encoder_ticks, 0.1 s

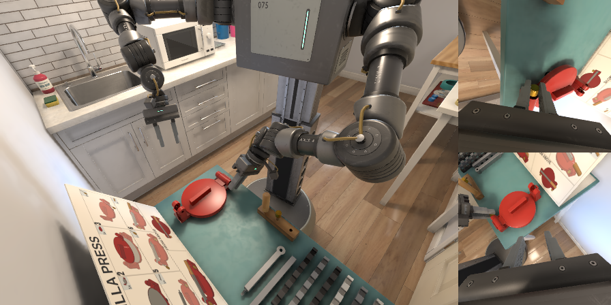R joints 98 48 -121 121 -36 -14 -81, 493 -205 183, 28 41 -87, 82 -57 0, 40. L joints 64 17 -116 112 -27 -64 49, 429 16 33, 52 -32 -79, 81 -11 58, 16. Torso joints 883. Base. Camera 796 328 627, -56 -49 -67, -61 79 -7
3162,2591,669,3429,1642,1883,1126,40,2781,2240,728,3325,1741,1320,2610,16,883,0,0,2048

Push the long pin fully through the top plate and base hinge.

3162,2591,669,3429,1642,1883,1126,40,2778,2230,736,3321,1724,1317,2622,0,884,0,0,2048
